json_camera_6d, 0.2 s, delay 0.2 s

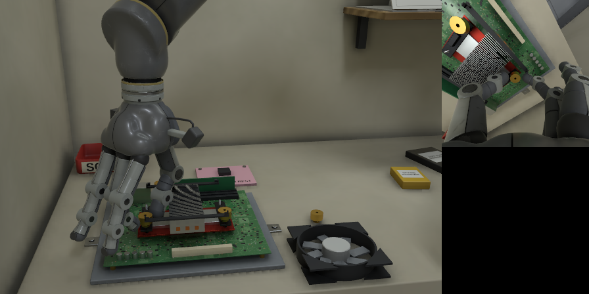R -117 99 706, -3 95 31, -60 23 -77, 27, tips 0 -26 175, 30 95 176, 0 25 178, -30 99 176. Base. Camera 398, 0 -94 -34
{"arm": {"position": [-0.117, 0.099, 0.706], "rotation": [0.800, 0.211, -0.562, -0.599, 0.229, -0.767], "gripper": 0.027, "thumb": [0.000, -0.026, 0.175], "index": [0.030, 0.095, 0.176], "middle": [0.000, 0.025, 0.178], "ring": [-0.030, 0.099, 0.176]}, "base": [0.000, 0.000, 0.000]}

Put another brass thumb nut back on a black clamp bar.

{"arm": {"position": [-0.116, 0.068, 0.696], "rotation": [0.796, 0.212, -0.567, -0.604, 0.226, -0.764], "gripper": 0.032, "thumb": [0.000, -0.029, 0.176], "index": [0.030, 0.119, 0.161], "middle": [0.000, 0.026, 0.178], "ring": [-0.030, 0.119, 0.162]}, "base": [0.000, 0.000, 0.000]}
